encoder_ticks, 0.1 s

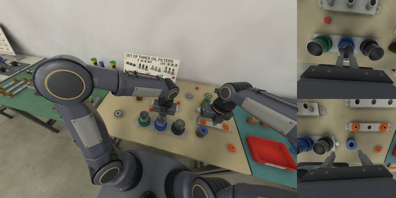R joints -14 3 -1 113 -21 70 15, 352 -210 151, 0 0 -100, 10 -100 0, 74. L joints -35 23 7 108 -20 63 52, 343 15 118, 0 0 -100, 0 -100 0, 17. Torso joints 462. Base. Camera 46 19 621, 62 16 -77, 25 -97 0
1892,2079,2036,3334,1811,2843,2221,74,1654,2314,2122,3279,1823,2770,2639,17,462,0,0,2048

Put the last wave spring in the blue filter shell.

1892,2079,2036,3334,1811,2843,2221,74,1664,2319,2129,3289,1816,2756,2644,19,462,0,0,2048
